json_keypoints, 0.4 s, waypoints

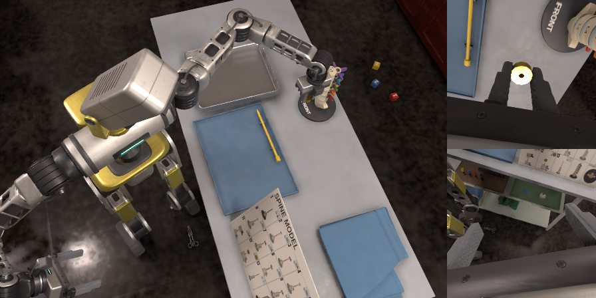R 283 -287 317, 18 78 -60, 95 3 32, 110. L 218 636 223, 0 0 -100, 28 96 0, 25. Base. Camera 646 -107 1477, -33 27 -91, 62 79 1
{"right": {"points": [261.2, -380.1, 389.4, 221.6, -288.5, 296.3, 344.6, -285.1, 338.0]}, "left": {"points": [218.0, 636.5, 343.1, 224.1, 658.0, 223.0, 211.4, 614.7, 223.1]}, "base": [0.0, 0.0, 0.000]}

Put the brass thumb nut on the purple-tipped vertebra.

{"right": {"points": [261.3, -380.0, 389.4, 221.6, -288.4, 296.3, 344.7, -285.0, 337.9]}, "left": {"points": [221.0, 703.3, 389.3, 218.6, 713.0, 269.3, 222.4, 693.4, 269.3]}}
